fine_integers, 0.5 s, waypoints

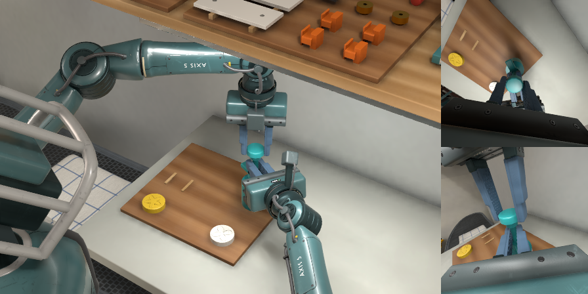R 567 82 114, 29 94 -17, 96 -30 1, 11. L 567 82 157, 0 1 -100, 74 -67 0, 33. Base. Camera -102 -718 1007, 46 63 -63, 80 -60 -1
56739,8169,11355,-15695,-11687,-13310,1052,56749,8240,15731,-28670,-12691,-77,3322,0,0,0

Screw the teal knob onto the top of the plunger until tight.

56765,8171,11407,-15680,-11654,-13315,0,56772,8233,15727,-30939,5373,15,0,1,3,0
